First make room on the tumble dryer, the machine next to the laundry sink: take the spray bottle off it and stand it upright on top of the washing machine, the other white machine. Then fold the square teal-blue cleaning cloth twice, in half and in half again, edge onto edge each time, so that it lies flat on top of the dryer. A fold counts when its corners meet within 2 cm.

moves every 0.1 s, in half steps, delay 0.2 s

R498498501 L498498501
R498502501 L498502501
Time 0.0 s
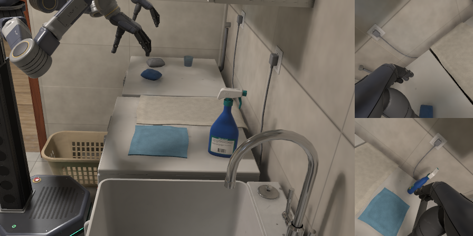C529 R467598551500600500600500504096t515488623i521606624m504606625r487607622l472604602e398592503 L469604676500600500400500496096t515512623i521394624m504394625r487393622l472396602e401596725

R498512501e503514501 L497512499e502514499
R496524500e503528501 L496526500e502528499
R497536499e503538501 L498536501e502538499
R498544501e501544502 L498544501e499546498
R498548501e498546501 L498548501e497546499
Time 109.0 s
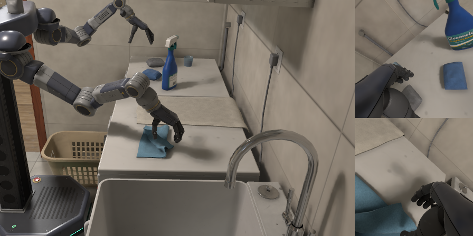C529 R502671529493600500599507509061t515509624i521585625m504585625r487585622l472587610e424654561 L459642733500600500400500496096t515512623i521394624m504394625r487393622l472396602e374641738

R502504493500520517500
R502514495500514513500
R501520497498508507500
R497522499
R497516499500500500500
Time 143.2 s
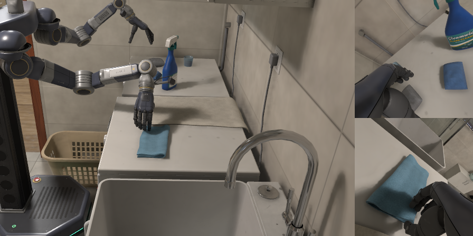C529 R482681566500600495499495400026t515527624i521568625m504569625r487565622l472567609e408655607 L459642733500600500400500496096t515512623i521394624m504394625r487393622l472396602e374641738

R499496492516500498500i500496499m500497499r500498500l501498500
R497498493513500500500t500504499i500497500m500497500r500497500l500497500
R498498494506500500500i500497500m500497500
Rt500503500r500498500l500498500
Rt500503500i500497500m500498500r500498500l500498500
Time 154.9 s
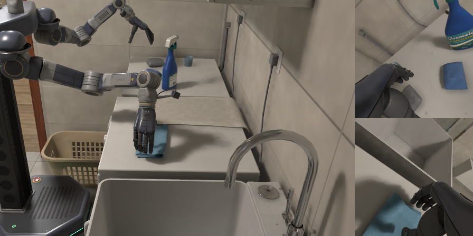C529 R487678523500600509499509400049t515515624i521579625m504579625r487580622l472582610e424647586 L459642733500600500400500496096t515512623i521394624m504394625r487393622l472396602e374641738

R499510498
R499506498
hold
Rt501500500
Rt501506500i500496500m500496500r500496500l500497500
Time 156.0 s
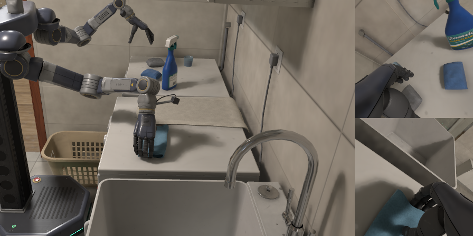C529 R487683522501600508499508400041t515517625i521574625m504574625r487574622l472578610e422649586 L459643733500600500400500496096t515512623i521394624m504394625r487393622l472396602e374641738

Rt501506500i500495500m500496501r500494500l501496500
Rt501506500i500495500m500496501r500494500l501495500
Rt501507500i500495500m500495500r500494500l500495500
Rt500508500i500495500m500494500r500494500l500495500
Rt500508500i500495500m500494500r500494500l500495500
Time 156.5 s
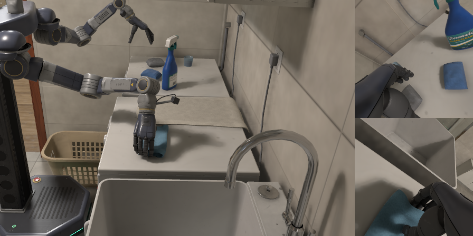C529 R487683523501600508499508400032t515520625i521566625m504567626r487565622l473571610e422649586 L458642733500600500400500496096t515512623i521394624m504394625r487393622l472396602e374641738

Rt500509499i500494500m500495500r500494500l500494500
R497506497t501504499i500494500m500494500r500494500l500494500
Ri500494500m500494500r500494500l500494500
Ri500494500m500494500r500494499l500494500
Ri500493500m500494500r500494499l500494500
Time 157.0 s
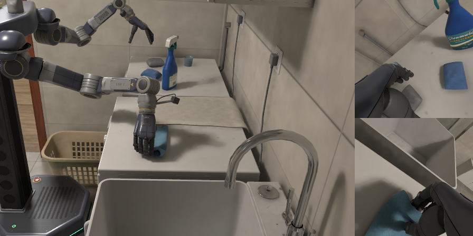C529 R487683523501600508499508400019t514525625i521559626m504560626r487557622l472563610e422649586 L458642733500600500400500496096t515512623i521394624m504394625r487393622l472396602e374641738

Ri500493499m500494499r500495500l500494500
Ri500493498m500493499r500496500l500494500
Rt500508499i500496499m500498499l500494499
Rt501514498i499494498m501497498
Rt502520496i499492497m501496498
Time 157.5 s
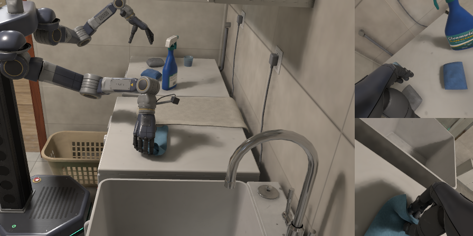C529 R487683522501600508499508400013t515523625i521551626m504551626r487548622l472553610e422649586 L459642733500600500400500496096t515512623i521394624m504394625r487393622l472396602e374641738

Rt502521495i499490496m501495498
Rt502520495i499490496m500495498
Rm500495498
hold
Ri498489496m500494498
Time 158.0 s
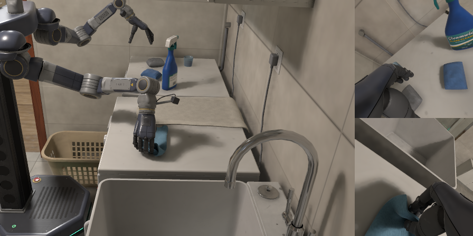C529 R487683522501600508499508400006t515529625i522550626m504550626r487547622l472549609e422649586 L458642733500600500400500496096t515512623i521394624m504394625r487393622l472396602e374641738

R497504499t501518495
R498494505494500500500
R498480511485500501500t502519495m501494497
R498458524475498501500
R498442535464498501500e482508537
R498440546456498502500m501493497
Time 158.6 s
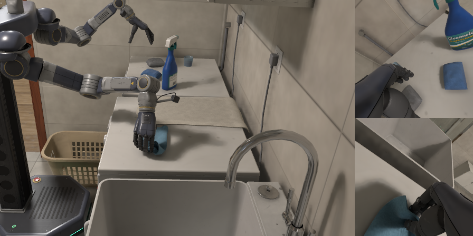C529 R487681523500600503499503400004t515530625i521548625m503549626r487547622l472549609e421650587 L459642733500600500400500496096t515512623i521394624m504394625r487393622l472396602e374641738

R500444551453496500500
R500458558451496499500
R500472562450496497500t502518495
R501494566451496499500
R501514566455496500500
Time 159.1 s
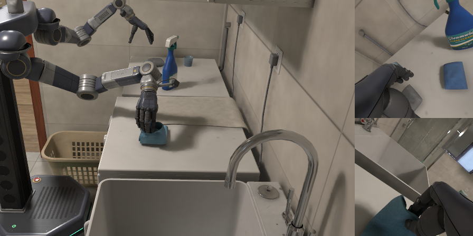C529 R488666535501593462502462407004t515531625i521549625m503550627r487547622l472549609e414656597 L459642733500600500400500496096t515512623i521394624m504394625r487393622l472396602e374641738

R499532560465496498500
R500544551476498498500
R499546537487500500500
R498542524494500500500
R499532515
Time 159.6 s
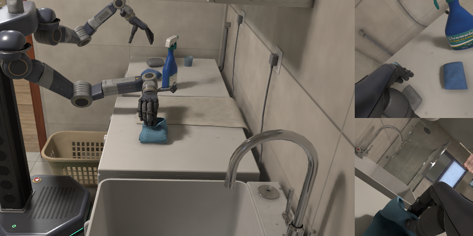C529 R488670551504572431504431428003t515531625i521549625m503550627r487547622l472549609e407665598 L459642733500600500400500496096t515512623i521394624m504394625r487393622l472396602e374641738

R498520507
R497508503
R497502499
hold
hold
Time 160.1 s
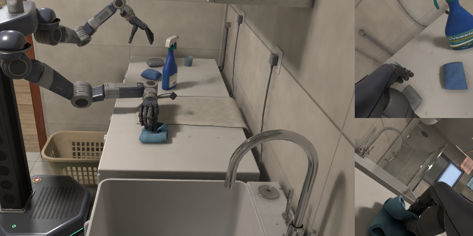C529 R488677556504570429504428430003t515531625i521549625m503550627r487547622l472549609e407665598 L459642733500600500400500496096t515512623i521394624m504394625r487393622l472396602e374641738

hold
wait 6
R499500503
R498500505e503492507
R498498505
R498498505
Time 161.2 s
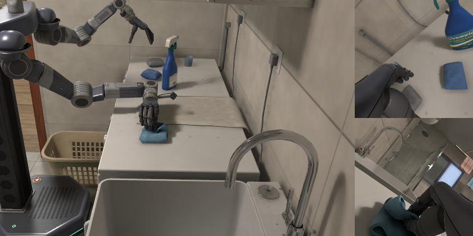C529 R488677556504570429504429430003t515531625i521549625m503550627r487547622l472549609e407665598 L459642733500600500400500496096t515512623i521394624m504394625r487393622l472396602e374641738

R497500503t501515496i499495498m501496497r500503500l500502501
Rt501510498i500505501m501502498r500507500l499506501
Rt500506500i500508501m501507499r500507499l502507500
Ri500509500m501506498r500508500l500508500
Rt500506499i500509499m500504498
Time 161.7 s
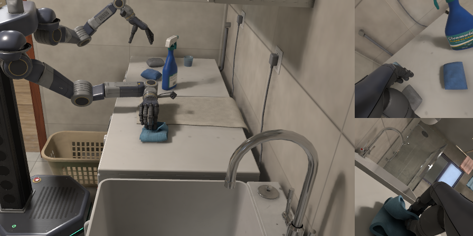C529 R488677558504570429504429430005t515532625i521551626m504553627r487551622l472553610e407664599 L459642733500600500400500496096t515512623i521394624m504394625r487393622l472396602e374641738

Ri500507497m500502498l500503500
Rt501504499
Rt501500499i500505498m500503499r500503500l501503500
Rt500499500i500501501l500503500
Rt500495500i500501501m500505500r500505500l500506500
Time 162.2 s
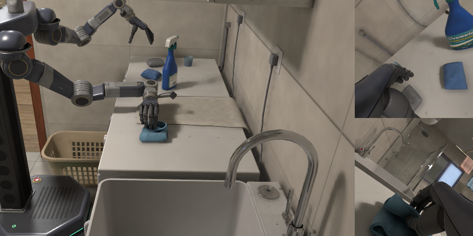C529 R488677558504570429504429430008t515537624i521562624m504560625r487557622l473559609e407664599 L459642733500600500400500496096t515512623i521394624m504394625r487393622l472396602e374641738

Rt500494500m500502501r500504500
Rt500493500i500502500m500504501r500506500l500506500
R499496496t500495500
R498494494t500495500i500504500m500504500r500505500l500504500
R497494493t500496500l500503500
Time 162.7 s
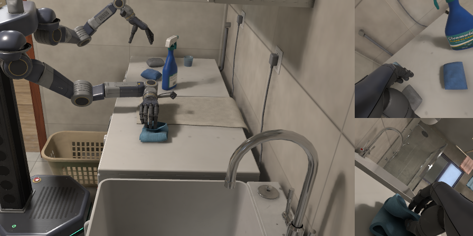C529 R488677558504570429504429430019t515530624i521564625m504565625r487564621l473567609e407664599 L459642733500600500400500496096t515512623i521394624m504394625r487393622l472396602e374641738

R497494493t500495500i500504500m500503500r500504500l500504500
R498494494t500495500i500504500m500504500r500504500l500504500
R498494494t500495500i500504500m500504500r500504500l500504500
R497494493t500495500i500505500m500505500r500505500l500505500
R497496493t500496500m500504500l500504500
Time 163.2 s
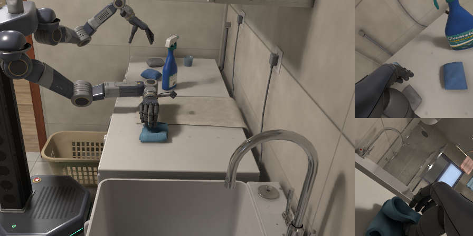C529 R488676557504570429504429430031t515524624i521570625m504570625r487571622l473572609e407664599 L459642733500600500400500496096t515512623i521394624m504394625r487393622l472396602e374641738

R498496494t500495500i500505500m500505500r500505500l500505500
R500494494m500504500l500504500
R500494494t500495500i500505500m500505500r500505500l500505500
R498494494
hold
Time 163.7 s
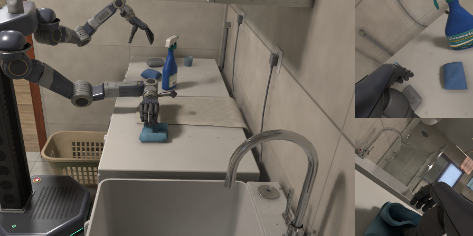C529 R489675555504570429504429430044t515517624i521576625m504577625r487577622l473579609e407664598 L459642733500600500400500496096t515512623i521394624m504394625r487393622l472396602e374641738

R497498497
hold
hold
hold
hold
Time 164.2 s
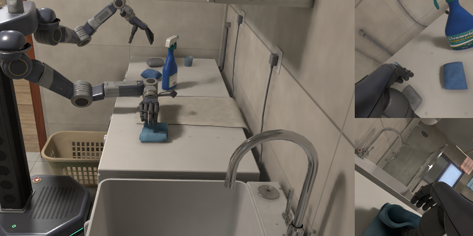C529 R488674555504570429504429430050t515514624i521579625m504580625r487580622l473582609e407664598 L459642733500600500400500496096t515512623i521394624m504394625r487393622l472396602e374641738

R497500503
R498500511
R498498518
R498498522
R497498527
R496498529
R496496529
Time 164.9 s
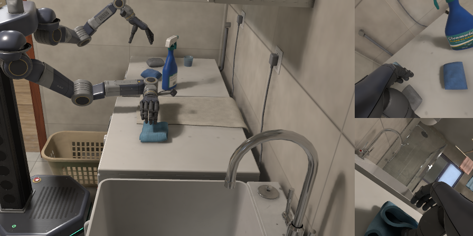C529 R488674559504570429504429430050t515514624i521579625m504580625r487580622l473582609e407663599 L459642733500600500400500496096t515512623i521394624m504394625r487393622l472396602e374641738

R493494528
R490492525
R488488519
R487486511
R488488507
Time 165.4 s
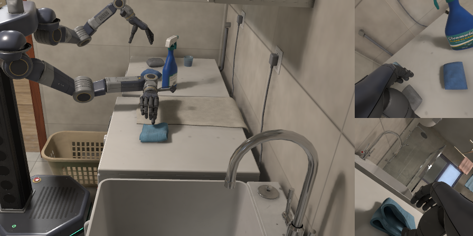C529 R487673567504570429504429430050t515514624i521579625m504580625r487580622l473582609e407661602 L459643733500600500400500496096t515512623i521394624m504394625r487393622l472396602e374641738

R490492502
hold
hold
hold
R498484511509500501500t500492500i500508500m500508500r500508500l500508500
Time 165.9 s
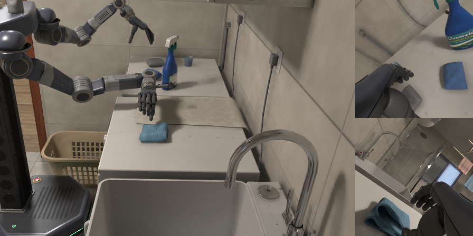C529 R485671569504570429504429430050t515514624i521579625m504580625r487580622l473582609e406661603 L459642733500600500400500496096t515512623i521394624m504394625r487393622l472396602e374641738

R496468529520500501500t500490500i500510500m500510500r500510500e503468526
R492450554532500501500e506446540
R492438576544500503500l500503499e512422545
R491436591548500503500
R491446591548500502500
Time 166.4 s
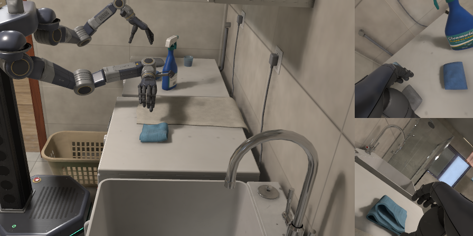C529 R485663579504582443505443418068t515505624i521588625m504589625r487589622l473589609e406655609 L459642733500600500400500496096t515512623i521394624m504394625r487393622l472396602e374641738

R494460569537500501500l500501500
R495474543524498502500
R494488519513500501500
hold
hold
